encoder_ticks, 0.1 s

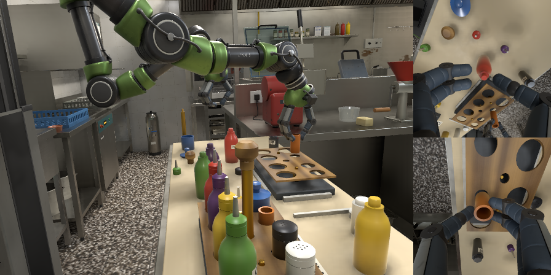R joints -23 42 46 -10 -54 -163, 713 28 1030, -6 -1 -100, -99 -15 6, 19, tips 0 -18 145, 12 18 146, -12 18 146. L joints -5 3 119 -22 -88 -150, 507 223 1107, 0 0 -100, 86 51 0, 28, tips 0 23 129, 12 -22 131, -12 -22 131. Torso joints 813. Base. Camera 367 -790 1238, 9 97 -23, 99 -11 -5
1790,2530,2576,1933,1439,197,19,0,-18,145,12,18,146,-12,18,146,1988,2077,3407,1798,1048,341,28,0,23,129,12,-22,131,-12,-22,131,813,0,0,2048

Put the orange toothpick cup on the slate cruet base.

1790,2532,2568,1932,1445,199,5,0,-12,142,12,13,145,-12,12,144,1988,2077,3406,1798,1048,341,28,0,23,129,12,-22,131,-12,-22,130,813,0,0,2048
